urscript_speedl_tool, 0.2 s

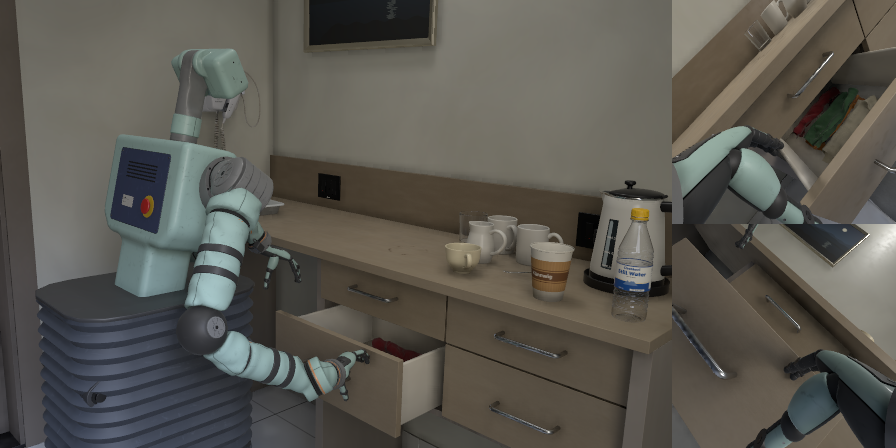R 55 652 1402, 36 77 53, 42 -64 64, 81, tips 13 -11 103, 18 89 104, 3 90 105. L -137 501 1666, 6 100 -2, -82 4 -57, 81, tips 13 10 103, 18 -89 104, 3 -90 105. Base. Camera 1259, 0 20 98, 100 -2 0

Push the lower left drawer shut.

speedl(in_tool([-0.010, 0.050, 0.049, -0.17, -0.06, 0.11]), a=5) # right
rq_move(0) # right
set_thumb([0.000, 0.000, 0.000]) # right
set_index([0.000, 0.000, 0.000]) # right
set_middle([0.000, 0.000, 0.000]) # right
speedl(in_tool([0.000, 0.000, 0.000, 0.00, 0.00, 0.00]), a=5) # left
rq_move(0) # left
set_thumb([0.000, 0.000, 0.000]) # left
set_index([0.000, 0.000, 0.000]) # left
set_middle([0.000, 0.000, 0.000]) # left
set_base([0.000, 0.000, 0.00])
